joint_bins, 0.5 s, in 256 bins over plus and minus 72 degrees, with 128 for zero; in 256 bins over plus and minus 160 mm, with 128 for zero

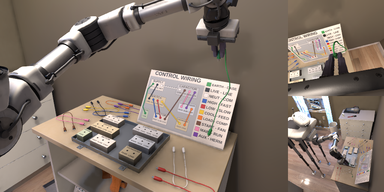R joints -11 112 75 81 -74 -93 -66, 826 -298 438, 62 -3 -78, -5 -100 0, 11. Torso joints 674. Base. Camera 126 -439 560, 78 49 -39, 53 -85 1

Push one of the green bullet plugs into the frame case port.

138 133 121 108 132 119 138 1 128 128 128 128
